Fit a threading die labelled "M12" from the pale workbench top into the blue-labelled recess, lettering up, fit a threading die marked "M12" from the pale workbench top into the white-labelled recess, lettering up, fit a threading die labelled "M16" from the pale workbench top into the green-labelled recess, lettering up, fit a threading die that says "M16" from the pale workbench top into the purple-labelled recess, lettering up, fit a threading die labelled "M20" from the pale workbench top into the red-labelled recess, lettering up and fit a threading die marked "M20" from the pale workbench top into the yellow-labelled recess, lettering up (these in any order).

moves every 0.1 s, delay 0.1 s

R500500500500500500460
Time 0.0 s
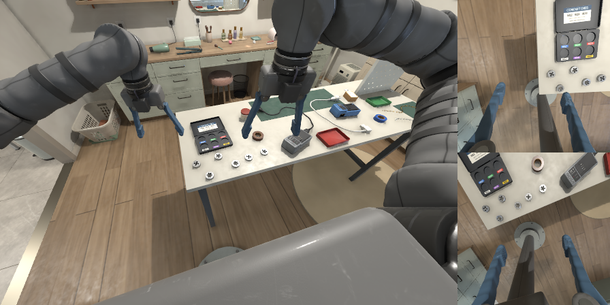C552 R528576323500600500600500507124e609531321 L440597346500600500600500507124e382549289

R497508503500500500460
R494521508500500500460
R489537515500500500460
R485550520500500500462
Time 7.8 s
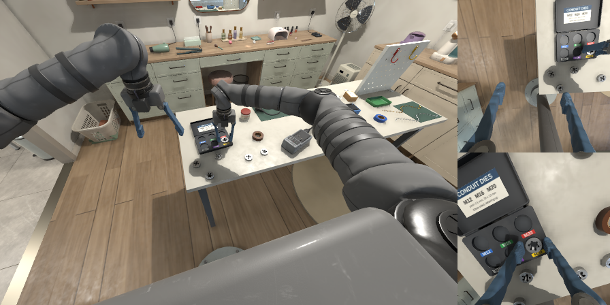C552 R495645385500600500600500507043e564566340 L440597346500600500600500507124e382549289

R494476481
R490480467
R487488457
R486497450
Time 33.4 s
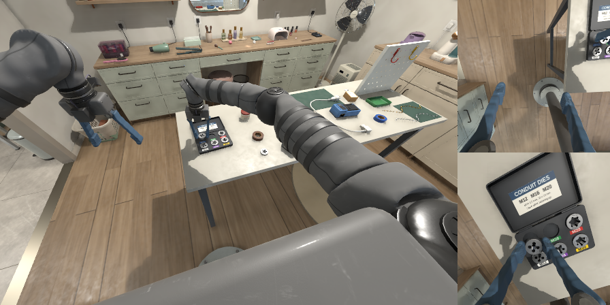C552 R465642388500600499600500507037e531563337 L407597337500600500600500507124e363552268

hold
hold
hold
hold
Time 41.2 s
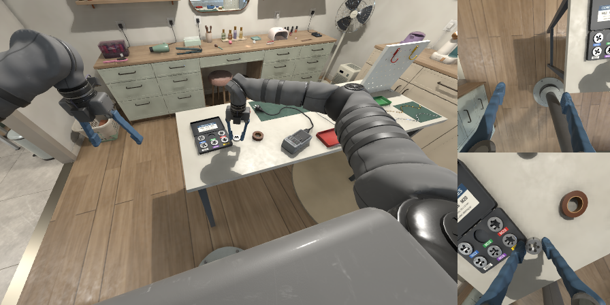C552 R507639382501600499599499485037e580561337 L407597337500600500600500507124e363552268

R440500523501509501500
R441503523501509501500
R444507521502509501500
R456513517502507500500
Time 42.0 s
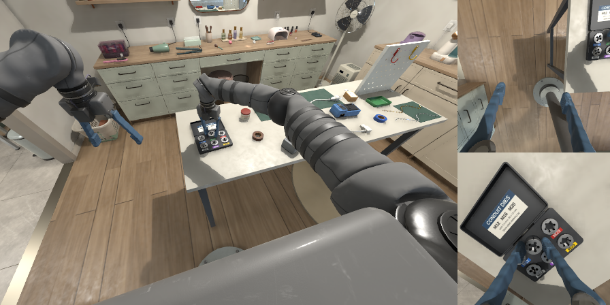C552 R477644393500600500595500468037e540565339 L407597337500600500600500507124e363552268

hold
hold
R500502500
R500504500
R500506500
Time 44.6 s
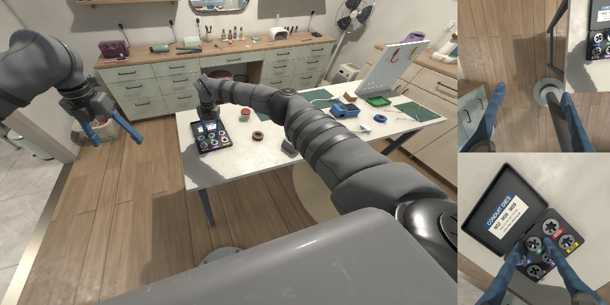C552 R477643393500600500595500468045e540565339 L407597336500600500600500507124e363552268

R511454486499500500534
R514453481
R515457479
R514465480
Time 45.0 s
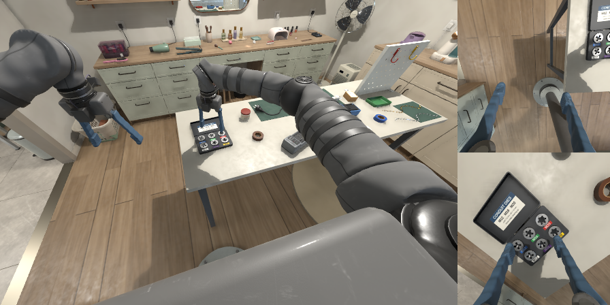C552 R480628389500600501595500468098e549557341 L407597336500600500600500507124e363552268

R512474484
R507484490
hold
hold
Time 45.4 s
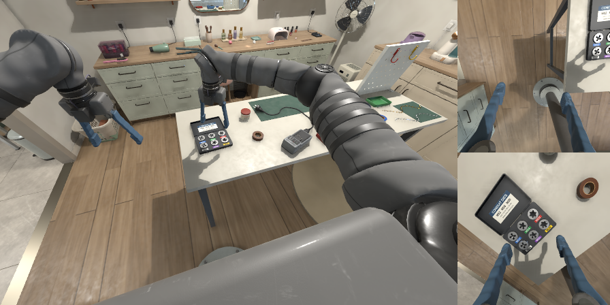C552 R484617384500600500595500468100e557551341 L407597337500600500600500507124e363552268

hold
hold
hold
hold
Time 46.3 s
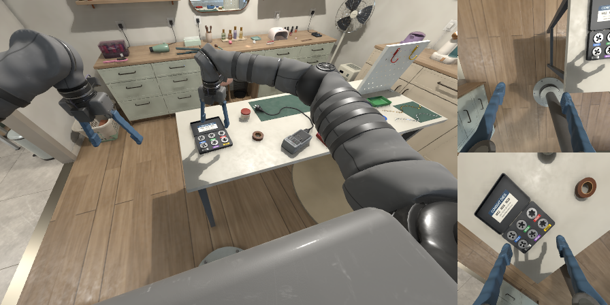C552 R484617383500600500595500468100e557550341 L407597336500600500600500507124e363552268

hold
hold
hold
R501500500
hold
hold
R500500500
done
